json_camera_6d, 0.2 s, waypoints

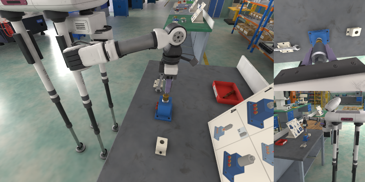R 136 -20 607, 2 79 61, -14 61 -78, 39. Base. Camera 520, -3 -79 -61
{"arm": {"position": [0.136, -0.020, 0.607], "rotation": [0.990, 0.068, -0.124, -0.140, 0.608, -0.782], "gripper": 0.039}, "base": [0.000, 0.000, 0.000]}

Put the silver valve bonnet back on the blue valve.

{"arm": {"position": [0.136, -0.010, 0.615], "rotation": [0.989, 0.069, -0.131, -0.146, 0.608, -0.780], "gripper": 0.029}, "base": [0.000, 0.000, 0.000]}
